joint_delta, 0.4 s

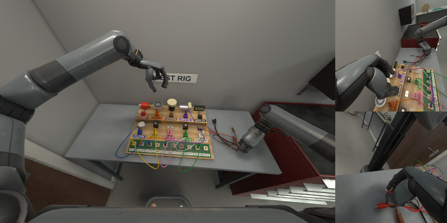R joints 11 76 -26 93 110 -93 -114, 382 -425 42, -4 0 -100, -56 83 2, 7, tips 17 34 124, 25 59 124, 6 57 124, -14 42 56. L joints 69 60 -49 106 105 -65 10, 551 38 333, -28 -20 -94, -59 81 0, 36, tips 17 -20 124, 26 -73 125, 6 -74 124, -13 -40 66. Torso joints 750. Base. Head 0 49. Camera 128 0 642, 66 0 -75, 0 -100 0

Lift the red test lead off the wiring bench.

R534511534481578477660493t501510497i500495498m500495498r500501500 L500501500501500500500501t500500500i500500500m500500500r500500500 B500500500
